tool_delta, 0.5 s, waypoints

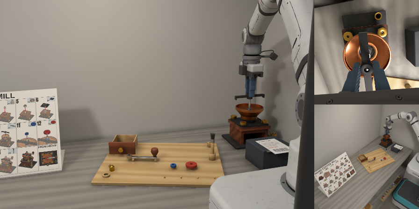R 362 283 1195, 0 100 0, 15 0 -99, 21. Base. Camera 488, -1 26 97, 100 3 0

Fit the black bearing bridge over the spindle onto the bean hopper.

R500500538500500500491 B500500500
